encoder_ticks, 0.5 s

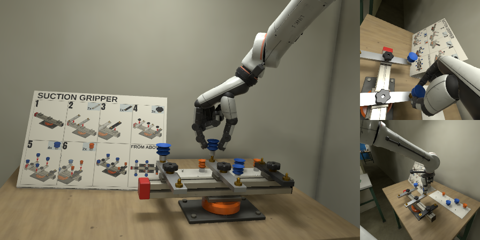R joints 24 14 106 26 57 -99, 601 -113 162, -4 -2 -100, 81 58 -4, 15, tips 22 41 177, 22 91 178, 10 64 89, -15 61 79, -31 59 72. Torso joints 535. Base. Camera -34 497 363, 78 -60 -16, -60 -80 6
2323,2204,3257,2338,2699,917,15,22,41,177,22,91,178,10,64,89,-15,61,79,-31,59,72,535,0,0,2048

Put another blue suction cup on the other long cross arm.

2322,2213,3265,2354,2684,907,0,22,48,175,23,84,176,10,64,88,-14,61,79,-31,59,72,535,0,0,2048
